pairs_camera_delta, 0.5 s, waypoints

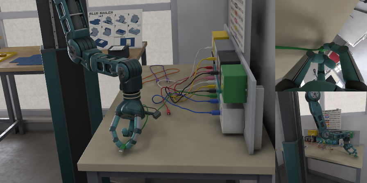R -39 171 1133, -14 93 -33, -28 -35 -89, 23, tips 0 29 107, 14 8 151, -13 7 150. Base. Camera 554, -7 -94 -33

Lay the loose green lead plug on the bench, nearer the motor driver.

position x=-1 y=+12 z=+5 rotation rx=+0.3 ry=+0.3 rz=+0.2 grip=-15 thumb thumb_x=+0 thumb_y=+0 thumb_z=+0 index index_x=-18 index_y=-11 index_z=-12 middle middle_x=+17 middle_y=-10 middle_z=-11 | base forward=+0 left=+0 turn_left=+0.0
